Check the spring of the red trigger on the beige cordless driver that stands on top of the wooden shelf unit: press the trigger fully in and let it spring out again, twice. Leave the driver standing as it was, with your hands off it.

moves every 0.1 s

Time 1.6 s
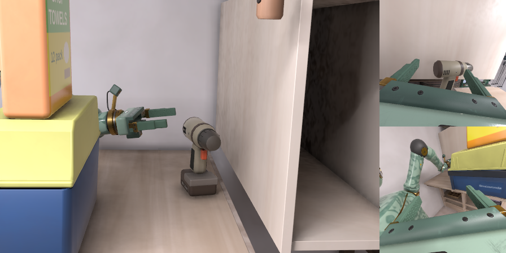C512 R347552447570510571571501430110e304617391 L489561531599489487488505401110e382522518

L502558488495490518500e505505495
L498541490497493514500e503503496
L498524494498496508500e502502498
L499509497499499503500
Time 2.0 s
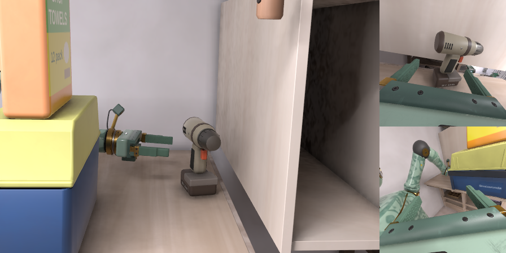C512 R347552447570510571571501430110e304617391 L489576527600505497497500400110e383524516

hold
R499499501
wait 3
L499499501
hold
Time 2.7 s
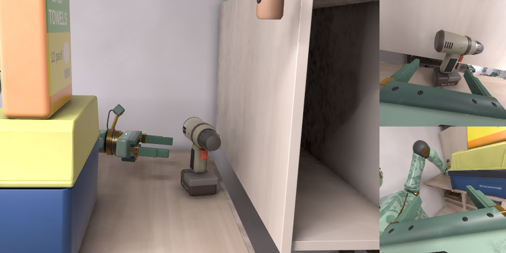C512 R347552448570510571571501430110e304617391 L489576527600505496496500400110e383524516

hold
L501499500
L509500496500501501500e504505494
L518501491500502501500e509512488
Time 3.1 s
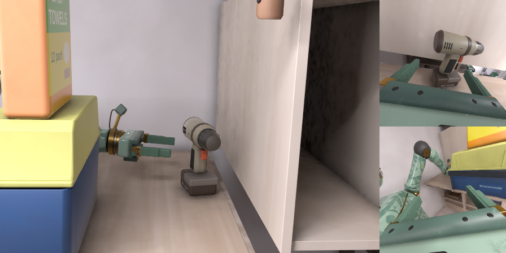C512 R346552448570510571571501430110e304617391 L491576526600506495495500400110e384524515

L526501488500504501500e514517484
L531501487500504502500e517521484
L532501488501504502500e518522486
L529502491500504501500e517522489
